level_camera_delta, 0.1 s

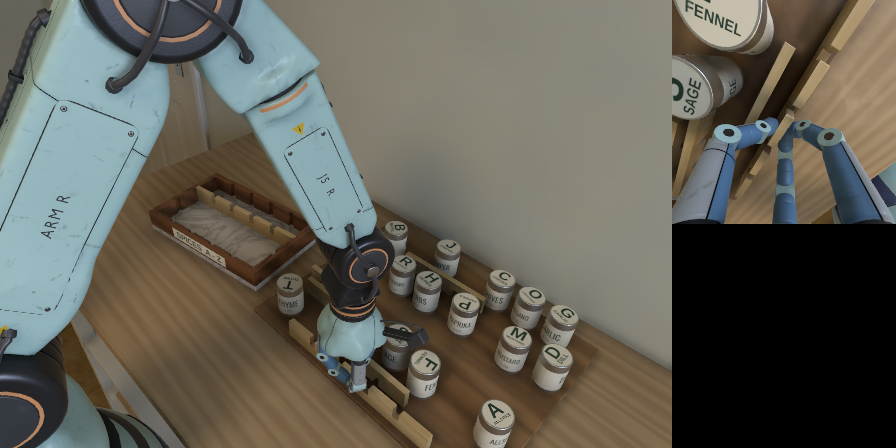R 29 637 448, 1 100 0, -72 1 -69, 3, tips 0 -15 146, 6 4 144, -4 4 145. Base. Camera 678, 1 62 79, 100 -1 0

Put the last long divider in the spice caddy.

R500495500500500500523t500526484i471483475m527482473
